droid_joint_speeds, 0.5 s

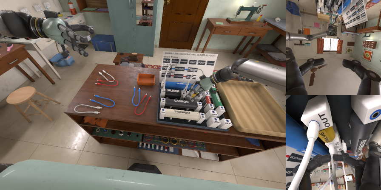R joints 94 47 -117 67 -42 41 -37, 657 -273 925, 12 60 -79, -96 29 7, 2, tips 0 -14 127, 23 93 137, 0 6 128, -23 92 136. L joints 96 81 -78 105 -27 54 -4, 533 238 1314, 22 -96 -18, 97 23 -1, 42, tips 0 31 129, 23 -102 129, 0 -29 131, -23 -102 129. Torso joints 753. Base. Head 6 50. Camera 127 10 1475, 63 6 -77, 10 -100 0

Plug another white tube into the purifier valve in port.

[0.02, 0.01, 0.00, 0.02, -0.02, 0.00, 0.00, 1.00, 0.000, 0.002, -0.001, 0.000, 0.000, 0.000, 0.000, -0.001, -0.001, 0.000, -0.002, 0.002, 0.00, 0.01, 0.00, 0.01, 0.00, 0.00, 0.00, 0.66, 0.000, 0.000, 0.000, 0.000, 0.000, 0.000, 0.000, 0.000, 0.000, 0.000, 0.000, 0.000, 0.001, 0.000, 0.000, 0.000, 0.00, 0.00]
